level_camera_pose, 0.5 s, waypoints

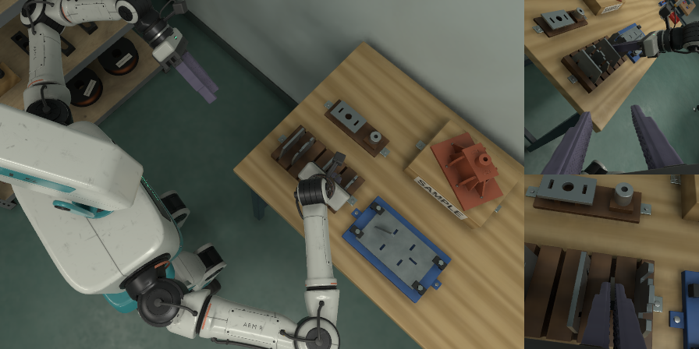R 201 1100 295, 35 87 35, 72 -1 -70, 5. L -129 930 474, 61 60 -52, 2 -66 -75, 53. Base. Camera 1155, 0 96 27, 100 0 0
R550775324535587535572499430005 L468732369561560448502434425053 B500500500

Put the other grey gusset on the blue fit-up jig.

R555753319539587530562500421000
